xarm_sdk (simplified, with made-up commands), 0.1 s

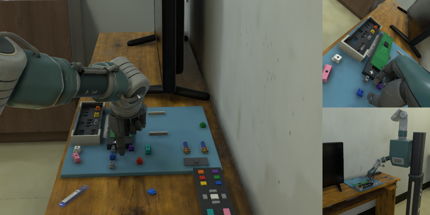R 441 -141 34, 1 6 -100, 25 97 6, 7, tips 15 31 124, 15 63 125, 6 44 74, -10 40 66, -21 39 60. Base. Camera 253 -1047 516, 27 88 -39, 95 -30 -1
arm.set_servo_cartesian([441.3, -140.7, 34.3, 176.5, -0.2, 165.4])
arm.set_gripper_position(65)
arm.move_thumb(14.9, 30.7, 124.0)
arm.move_index(15.3, 62.5, 125.3)
arm.move_middle(6.3, 43.6, 74.3)
arm.move_ring(-10.0, 40.0, 66.4)
arm.move_little(-21.3, 38.5, 59.7)
base.move(0.0, 0.0, 0.0)

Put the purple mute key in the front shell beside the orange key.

arm.set_servo_cartesian([444.5, -129.3, 27.8, 176.5, -0.1, 165.4])
arm.set_gripper_position(68)
arm.move_thumb(14.4, 30.7, 124.4)
arm.move_index(15.5, 62.6, 125.1)
arm.move_middle(6.4, 43.5, 74.7)
arm.move_ring(-10.1, 40.1, 66.8)
arm.move_little(-21.0, 38.4, 59.6)
base.move(-0.1, 0.1, 0.0)
